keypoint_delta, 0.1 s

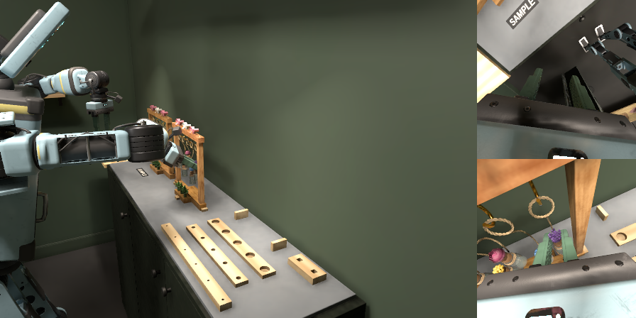R -151 437 1247, 80 56 24, 27 3 -96, 18. L -573 366 1501, 0 100 -2, -35 -2 -94, 51. Base. Camera 602, 0 31 95, 100 -1 0

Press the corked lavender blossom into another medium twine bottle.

R500501500504501483495500516 B500500500
